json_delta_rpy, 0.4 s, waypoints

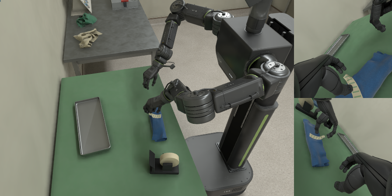R 445 -187 67, 12 7 -99, 84 52 14, 31, tips 12 17 104, 20 61 105, 5 61 105, -8 34 55, -18 33 50. L 466 -5 59, 9 -1 -100, -97 21 -9, 38, tips 13 -14 105, 20 -65 106, 5 -65 106, -8 -34 55, -18 -33 50. Base. Camera 621 750 912, -12 -70 -70, -98 18 -2

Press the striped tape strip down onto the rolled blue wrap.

{"right": {"position": {"x": -0.1, "y": 0.0, "z": -0.2}, "thumb": {"thumb_x": 0.0, "thumb_y": 0.1, "thumb_z": 0.0}, "index": {"index_x": 0.0, "index_y": -0.1, "index_z": 0.0}, "middle": {"middle_x": 0.0, "middle_y": 0.1, "middle_z": 0.0}, "ring": {"ring_x": 0.0, "ring_y": 0.0, "ring_z": -0.5}, "little": {"little_x": 0.3, "little_y": 0.1, "little_z": 0.5}}, "left": {"position": {"x": -13.0, "y": 3.2, "z": -1.7}, "rotation": {"roll": 0.7, "pitch": 4.7, "yaw": 0.0}, "grip": 0.40, "thumb": {"thumb_x": 0.0, "thumb_y": -1.9, "thumb_z": 0.0}, "index": {"index_x": 0.0, "index_y": 1.1, "index_z": -0.3}, "middle": {"middle_x": 0.0, "middle_y": 1.4, "middle_z": -1.2}, "ring": {"ring_x": 0.0, "ring_y": 0.0, "ring_z": 1.0}, "little": {"little_x": 0.0, "little_y": -1.0, "little_z": 0.0}}, "base": {"forward": -0.2, "left": -0.2, "turn_left": 0.0}}
